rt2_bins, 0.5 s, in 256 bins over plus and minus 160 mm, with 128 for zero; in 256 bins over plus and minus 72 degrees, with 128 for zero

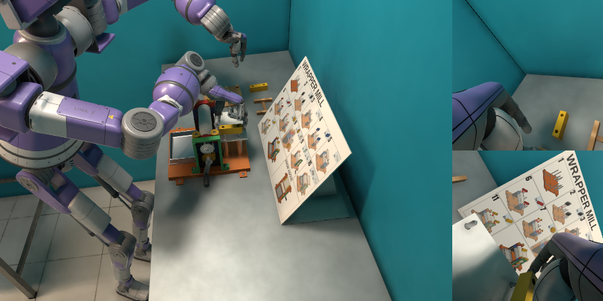R 485 122 138, 19 -44 -88, 93 36 2, 49, tips 13 -4 125, 14 76 125, 6 45 62, -10 43 56. L 430 433 171, 0 0 -100, -27 -96 0, 11, tips 15 -28 124, 15 -65 126, 6 -43 74, -10 -40 66. Base. Camera 724 -669 878, -23 66 -71, 96 25 -7

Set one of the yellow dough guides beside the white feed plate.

0 128 128 121 128 128 128 165 129 128 129 128 128 128 128 128 128 128 128 128 128 128 128 128 128 128 225 128 128 128 128 128 128 128 128 128 128 128 128 128 128 128
